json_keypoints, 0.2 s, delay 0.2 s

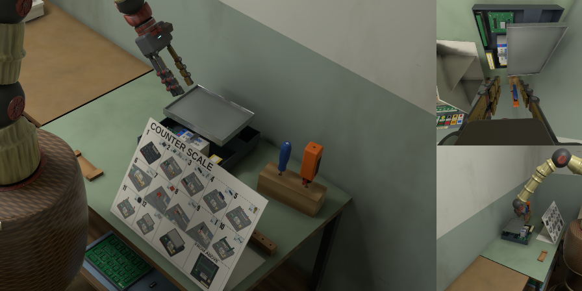R 560 -220 264, -8 -64 -77, 97 -22 8, 44. Base. Camera -845 -790 1367, 72 22 -66, 36 -93 8
{"arm": {"points": [570.1, -143.9, 356.4, 528.6, -213.3, 262.0, 591.1, -227.4, 266.9]}, "base": [0.0, 0.0, 0.000]}

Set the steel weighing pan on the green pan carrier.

{"arm": {"points": [571.8, -139.4, 366.9, 521.1, -206.4, 272.0, 600.3, -225.2, 278.1]}, "base": [-0.1, 0.0, 0.000]}
